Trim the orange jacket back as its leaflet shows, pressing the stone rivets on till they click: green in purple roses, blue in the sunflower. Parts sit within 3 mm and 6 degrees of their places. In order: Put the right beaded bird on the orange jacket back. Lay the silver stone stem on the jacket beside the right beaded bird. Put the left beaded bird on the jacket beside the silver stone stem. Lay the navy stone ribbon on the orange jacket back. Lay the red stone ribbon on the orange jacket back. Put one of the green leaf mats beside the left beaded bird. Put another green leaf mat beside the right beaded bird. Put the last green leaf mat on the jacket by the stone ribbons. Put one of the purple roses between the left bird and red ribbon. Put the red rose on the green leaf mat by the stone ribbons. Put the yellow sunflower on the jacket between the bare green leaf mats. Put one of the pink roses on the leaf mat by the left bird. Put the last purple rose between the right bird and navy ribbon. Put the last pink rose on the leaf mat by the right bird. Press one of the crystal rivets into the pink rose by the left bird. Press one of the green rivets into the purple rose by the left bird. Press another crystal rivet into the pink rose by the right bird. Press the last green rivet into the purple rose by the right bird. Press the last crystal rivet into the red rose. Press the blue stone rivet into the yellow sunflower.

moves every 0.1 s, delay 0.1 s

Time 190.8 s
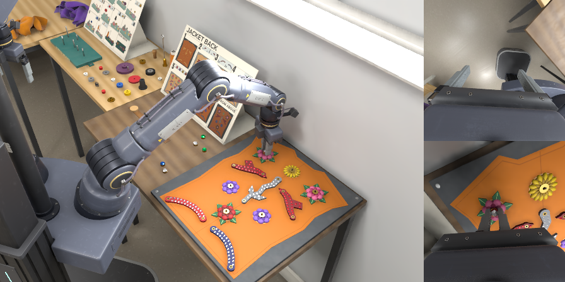C543 R549764522500600500539500408016e499661481 L334709555500600500596500471110e307629485

hold
R499504499
R499500499
R499498499
R499496499
hold
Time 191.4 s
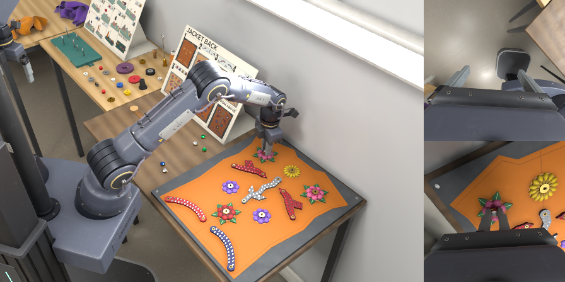C543 R549764522500600500539500408016e499661481 L335709556500600500596500471110e307629485

hold
hold
R499496500500500500511
hold
hold
hold
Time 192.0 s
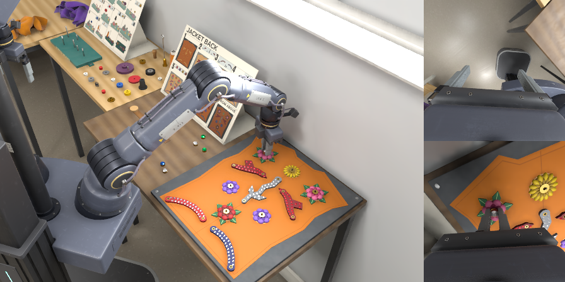C543 R549764522500600500539500408024e499661481 L335709555500600500596500471110e307629485

hold
hold
R499500499
hold
hold
R499495499
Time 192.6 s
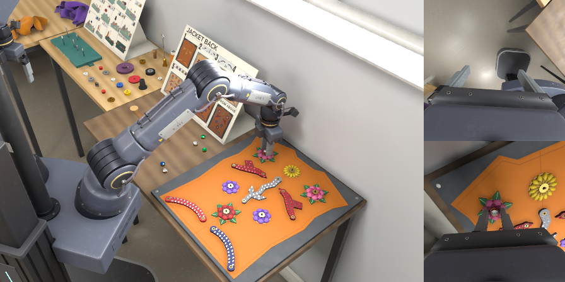C543 R549763522500600500539500408027e498661481 L334709555500600500596500471110e307629485

R498490499
R495484500
R491480501
R479481503
R467484504500499500500
